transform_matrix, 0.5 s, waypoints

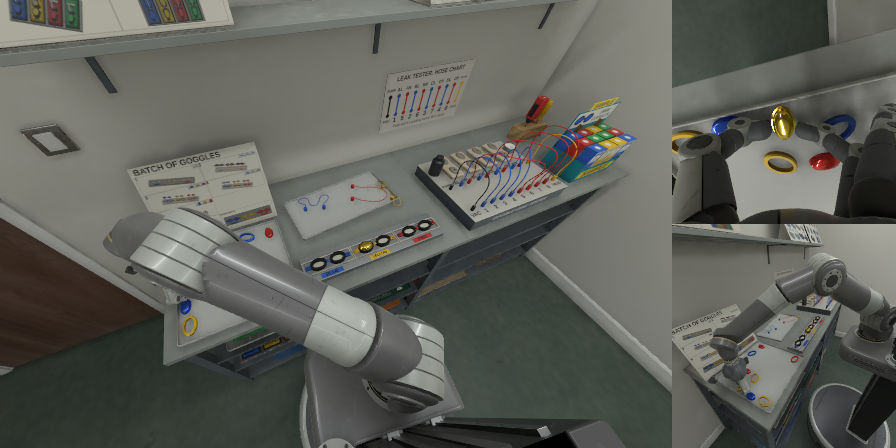R 467 541 835, 3 0 -100, 99 -13 3, 28, tips 0 -27 157, 30 121 160, 0 24 160, -30 121 160. Base. Camera 13 139 1593, 61 -15 -78, -24 -97 0
matrix: 0.127 0.992 0.026 0.467 0.992 -0.127 -0.002 0.541 0.001 0.026 -1.000 0.835; gripper: 0.028; thumb: 0.000 -0.027 0.157; index: 0.030 0.121 0.160; middle: 0.000 0.024 0.160; ring: -0.030 0.121 0.160
base: 0.000 0.000 0.000

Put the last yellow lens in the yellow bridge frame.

matrix: 0.126 0.991 0.032 0.468 0.992 -0.126 -0.004 0.541 0.000 0.032 -0.999 0.834; gripper: 0.018; thumb: 0.000 -0.026 0.158; index: 0.030 0.126 0.156; middle: 0.000 0.019 0.161; ring: -0.030 0.124 0.157
base: 0.000 0.000 0.001
